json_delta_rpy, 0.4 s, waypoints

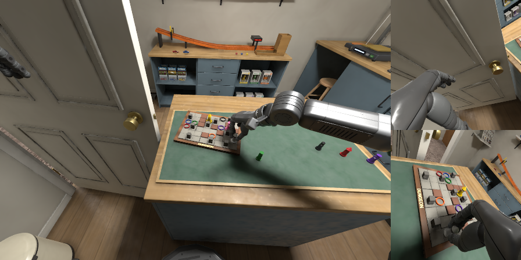R 486 -225 914, 0 5 -100, 91 42 3, 6, tips 14 34 125, 25 56 127, 6 55 125, -10 43 56, -22 42 51. L 427 323 1190, 0 0 -100, -100 0 0, 96, tips 15 12 123, 21 -106 124, 4 -106 125, -13 -107 122, -28 -104 102. Base. Camera 122 -11 1329, 70 -10 -70, -13 -99 1

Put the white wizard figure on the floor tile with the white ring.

{"right": {"position": {"x": 0.4, "y": -0.5, "z": 11.1}, "rotation": {"roll": 0.2, "pitch": 0.0, "yaw": -0.3}, "grip": 0.15, "thumb": {"thumb_x": 0.6, "thumb_y": -6.7, "thumb_z": -0.2}, "index": {"index_x": -1.4, "index_y": 5.0, "index_z": -2.2}, "middle": {"middle_x": 0.0, "middle_y": 7.6, "middle_z": -0.2}, "ring": {"ring_x": -0.1, "ring_y": 0.1, "ring_z": 1.4}, "little": {"little_x": 0.4, "little_y": -0.2, "little_z": 0.3}}, "left": {"position": {"x": 0.0, "y": 0.1, "z": 0.0}}}
